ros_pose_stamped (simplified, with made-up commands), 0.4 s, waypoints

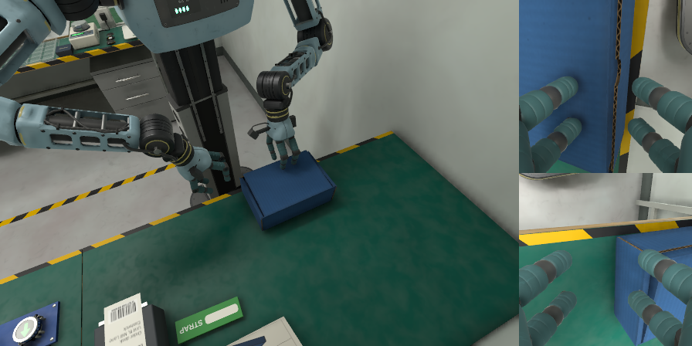R 306 -134 111, 7 40 -91, 14 90 40, 48, tips 19 -32 131, 19 32 131, -19 26 131, -19 -32 131. L 344 71 92, 28 -4 -96, -95 15 -28, 39, tips 19 27 131, 19 -28 131, -19 -28 131, -19 27 131. Base. Camera 724 -239 659, -53 31 -79, 56 83 -5
right_pose: {position: {x: 0.3064, y: -0.1338, z: 0.1107}, orientation: {x: 0.077, y: 0.975, z: 0.206, w: 0.019}}
right_gripper: {position: 0.0481}
right_thumb: {thumb_x: 0.0185, thumb_y: -0.0322, thumb_z: 0.1312}
right_index: {index_x: 0.0186, index_y: 0.0320, index_z: 0.1312}
right_middle: {middle_x: -0.0186, middle_y: 0.0264, middle_z: 0.1310}
right_ring: {ring_x: -0.0186, ring_y: -0.0321, ring_z: 0.1311}
left_pose: {position: {x: 0.3443, y: 0.0711, z: 0.0918}, orientation: {x: -0.642, y: 0.753, z: -0.108, w: 0.094}}
left_gripper: {position: 0.0393}
left_thumb: {thumb_x: 0.0186, thumb_y: 0.0273, thumb_z: 0.1311}
left_index: {index_x: 0.0186, index_y: -0.0282, index_z: 0.1312}
left_middle: {middle_x: -0.0186, middle_y: -0.0276, middle_z: 0.1308}
left_ring: {ring_x: -0.0186, ring_y: 0.0266, ring_z: 0.1309}
base: {forward: 0.0000, left: 0.0000, turn_left: 0.000}

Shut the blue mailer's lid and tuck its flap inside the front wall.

right_pose: {position: {x: 0.3030, y: -0.1460, z: 0.1227}, orientation: {x: 0.079, y: 0.975, z: 0.206, w: 0.018}}
right_gripper: {position: 0.0479}
right_index: {index_x: 0.0186, index_y: 0.0322, index_z: 0.1313}
right_middle: {middle_x: -0.0186, middle_y: 0.0320, middle_z: 0.1311}
right_ring: {ring_x: -0.0186, ring_y: -0.0325, ring_z: 0.1311}
left_pose: {position: {x: 0.3383, y: 0.0728, z: 0.0858}, orientation: {x: -0.643, y: 0.758, z: -0.083, w: 0.070}}
left_gripper: {position: 0.0458}
left_thumb: {thumb_x: 0.0185, thumb_y: 0.0302, thumb_z: 0.1312}
left_index: {index_x: 0.0186, index_y: -0.0312, index_z: 0.1311}
left_middle: {middle_x: -0.0186, middle_y: -0.0312, middle_z: 0.1308}
left_ring: {ring_x: -0.0186, ring_y: 0.0303, ring_z: 0.1310}
base: {forward: -0.0001, left: 0.0000, turn_left: -0.001}
